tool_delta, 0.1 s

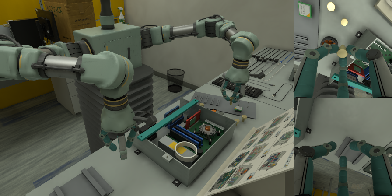R -81 403 399, 0 100 0, -71 0 -70, 32, tips 0 -24 146, 21 12 147, -21 12 147. L 370 445 733, 0 100 0, 32 0 -95, 18, tips 0 16 147, 16 -9 146, -14 -8 146. Base. Camera 587, -1 51 86, 100 2 0

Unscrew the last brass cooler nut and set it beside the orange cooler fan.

R500500500500500500501t500500500i499500500m500500500 L537472514500500572485t501483491i480514487m519510489 B500500500
